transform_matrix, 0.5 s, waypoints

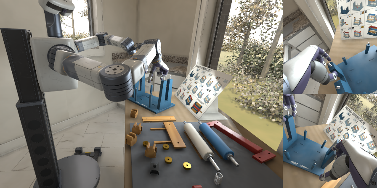R 540 -261 1041, -4 22 -97, 97 23 1, 59, tips 15 -3 124, 12 98 126, 6 43 74, -10 41 64, -22 39 58. L 585 -13 1033, 4 -22 -98, -97 -22 1, 24, tips 17 -20 123, 15 -75 125, 6 -43 74, -10 -41 65, -21 -40 58. Base. Camera 67 -965 1258, 45 82 -35, 89 -46 4
right matrix: -0.230 0.972 -0.042 0.540 0.947 0.234 0.220 -0.261 0.224 0.011 -0.975 1.041; gripper: 0.059; thumb: 0.015 -0.003 0.124; index: 0.012 0.098 0.126; middle: 0.006 0.043 0.074; ring: -0.010 0.041 0.064; little: -0.022 0.039 0.058
left matrix: 0.221 -0.975 0.035 0.585 -0.950 -0.223 -0.218 -0.013 0.221 0.015 -0.975 1.033; gripper: 0.024; thumb: 0.017 -0.020 0.123; index: 0.015 -0.075 0.125; middle: 0.006 -0.043 0.074; ring: -0.010 -0.041 0.065; little: -0.021 -0.040 0.058
base: 0.000 0.000 0.000

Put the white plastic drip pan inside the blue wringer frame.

right matrix: -0.230 0.972 -0.044 0.540 0.947 0.234 0.220 -0.261 0.224 0.009 -0.975 1.110; gripper: 0.056; index: 0.015 0.097 0.125; middle: 0.007 0.043 0.073; ring: -0.010 0.040 0.066; little: -0.021 0.040 0.059
left matrix: 0.221 -0.975 0.033 0.586 -0.950 -0.223 -0.219 -0.013 0.221 0.017 -0.975 1.101; gripper: 0.025; thumb: 0.015 -0.019 0.124; index: 0.016 -0.075 0.125; middle: 0.006 -0.043 0.075; ring: -0.010 -0.041 0.066; little: -0.021 -0.039 0.060
